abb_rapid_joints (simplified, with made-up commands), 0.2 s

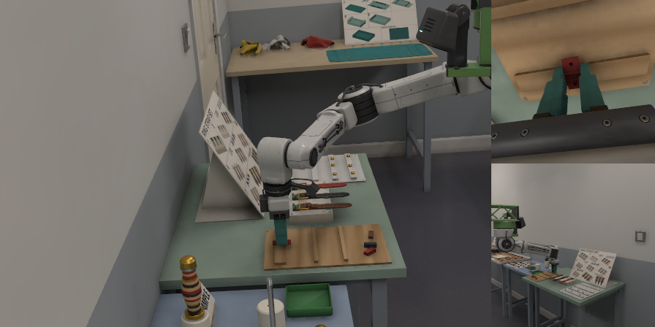R joints 2 75 -90 80 75 -87 65, 853 327 24, 0 0 -100, -23 97 0, 21. Torso joints 356. Base. Camera 489 1775 805, 27 -89 -36, -96 -26 -9
MoveAbsJ [2.1,74.6,-89.8,80.2,75.0,-87.4,65.1], v10, fine, tool0;
g_MoveTo 20.7;
Set_torso [356.0];
Set_base [0.0,0.0,0.0];

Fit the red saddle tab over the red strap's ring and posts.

MoveAbsJ [2.2,74.7,-89.7,80.5,75.0,-87.6,65.2], v10, fine, tool0;
g_MoveTo 17.7;
